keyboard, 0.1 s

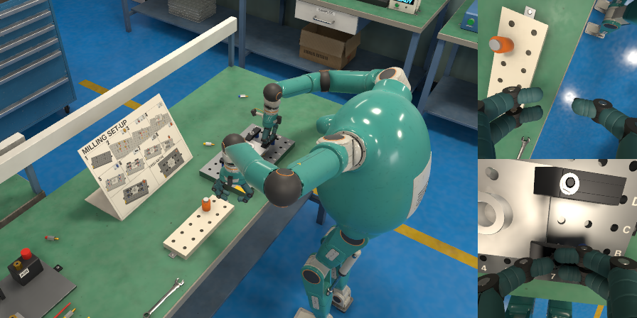R 133 1237 1523, -2 100 0, 40 1 91, 2, tips 0 -13 129, 12 5 129, -12 8 131. L -7 1148 1101, -1 100 0, 96 1 -29, 30, tips 0 24 130, 12 -23 131, -12 -23 131. Base. Camera 1311, 1 66 75, 100 -1 0

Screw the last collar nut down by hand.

R> x2 L> x1
